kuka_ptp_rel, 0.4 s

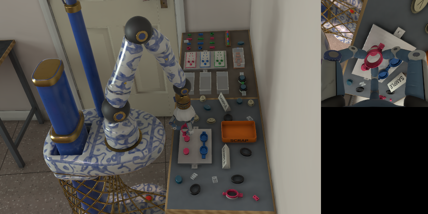R joints -26 18 -3 143 4 19 23, 313 113 822, -1 1 -100, 100 -5 -1, 35, tips 0 -26 132, 22 13 132, -22 13 132. Torso joints 500. Base. Camera 447 -1066 2035, -14 73 -67, 99 10 -11

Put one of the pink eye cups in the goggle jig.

PTP_REL {A1 16.34, A2 0.11, A3 0.83, A4 2.55, A5 -0.73, A6 -2.79, A7 -17.48}
GRIP(20.4)
